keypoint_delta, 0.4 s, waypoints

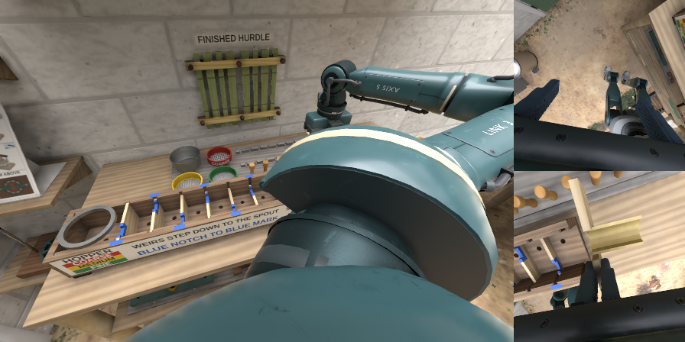R 193 332 462, 2 100 1, 97 -3 23, 7. L -435 76 -191, -1 100 0, 51 0 86, 110. Base. Head -59 42. Camera 543, 0 67 74, 100 0 0

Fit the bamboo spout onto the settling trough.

R454545442506499499493499499 L500500500 B500500500
